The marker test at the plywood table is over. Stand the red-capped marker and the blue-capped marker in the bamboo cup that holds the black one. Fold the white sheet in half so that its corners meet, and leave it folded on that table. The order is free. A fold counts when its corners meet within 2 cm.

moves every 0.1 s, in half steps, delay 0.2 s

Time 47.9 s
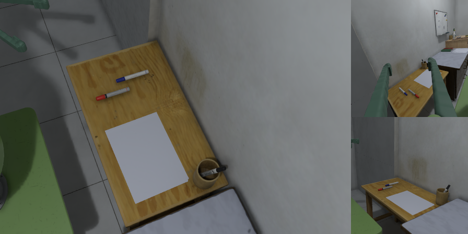C564 R418734433596507472472509405140e346636430

hold
R504502496502504504500
R512506487505510510500
R526512472511520518500
R540518458517532529496
R551524447525544538500
R556528438533554541500
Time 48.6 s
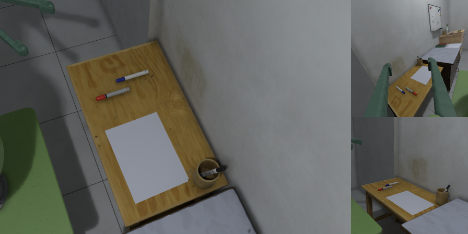C564 R422736428591519462460511409139e351631431

R556528435540560539500
R555526436543564536497
R556526438543564531500
R557526441544564523500
R557526441546566518500
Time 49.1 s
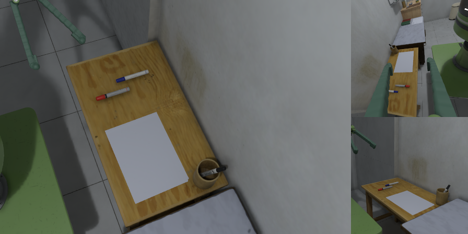C564 R438744411547564439415514449133e388604427

R558524442546566512496
R559526440544568508500
R561526439544568502500
R568528437542568495500
R573532434540568488496
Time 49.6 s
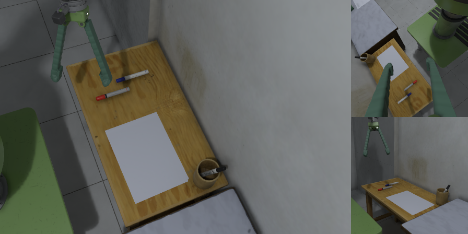C564 R455751394501591459402509517129e428588403

R577540433537564483500
R582548434534556480500
R579556442530544476500
R573562455524532473497
R564564471523522472500
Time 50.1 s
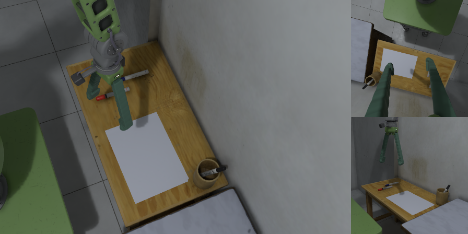C564 R476763376500600497431502572125e453585371

R560562482524516471500
R553566486524516468500
R542570495522514466500
R540574501521512465500
R538576502519510464500
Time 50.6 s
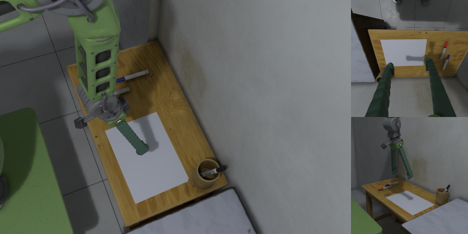C564 R492781369527595517448499585122e469603356

R536578503519510464500
R533584505519508461500
R527588506517506464500
R520590508511504473500
R515580508506502481500
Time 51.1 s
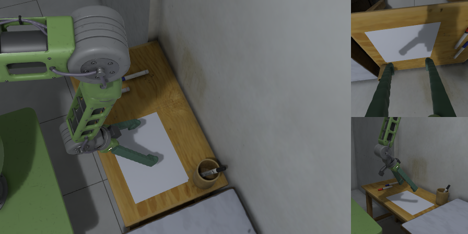C564 R503803369558576529456498590122e477641349

R509564508502500489500
R505544507500498494500
R502528504500498497500
R500514503
hold
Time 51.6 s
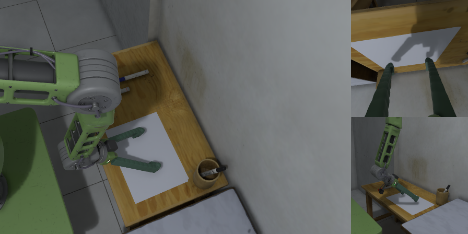C564 R507820370568566532457500590122e472670348

hold
hold
R494504492
R491508486
R494516489
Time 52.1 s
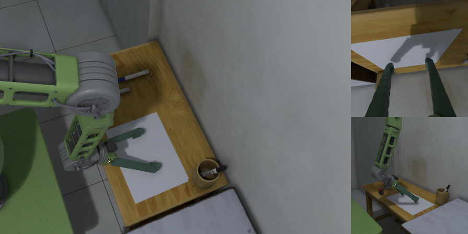C564 R507821370568566533457500590122e472672348

R498522496
R499518499
R500508500
R499504501
R499504501499500501497
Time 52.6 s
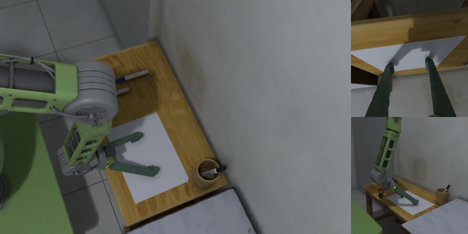C564 R506825368568566533457500590122e471676345

hold
hold
hold
hold
hold
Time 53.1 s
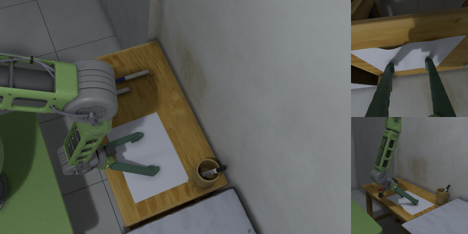C564 R506825368568566532457500590119e471676345

R499504499500500500490
R499504499500500500490
R497506500499500501490
R497506500499500501490
R497504500499500501490
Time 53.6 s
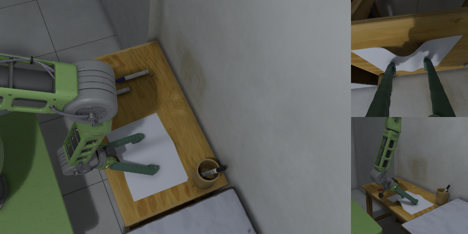C564 R506825368568566532457500590110e471676345

R497504500499500501490
hold
R499504501500500500490
R500504500499500501490
R500504500499500501490
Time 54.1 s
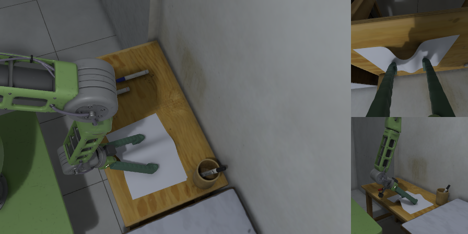C564 R505824368567567532457500590098e471675345

R499504501500500500490
R499504501500500500490
R500504500499500501490
R500504500499500501490
R500504500499500501490
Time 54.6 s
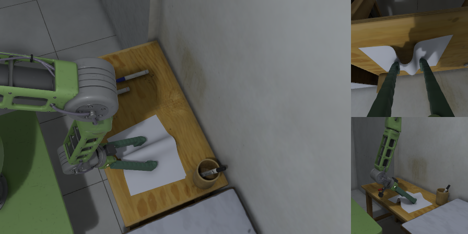C564 R505824368567567532457500590076e471675345

R499504499499500501490
R500504500500500500490
R500504500500500500490
R499504501499500501490
R499504501499500501490
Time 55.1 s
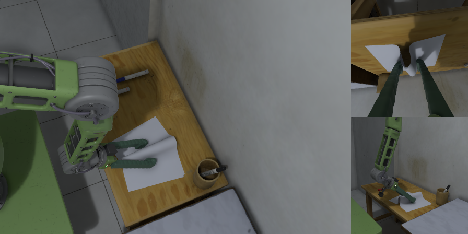C564 R506824368567567532457500590053e471674346

R499504499499500501490
R499504499499500501490
R499504499500500500490
R499502499500500500490
R499500499499500501490
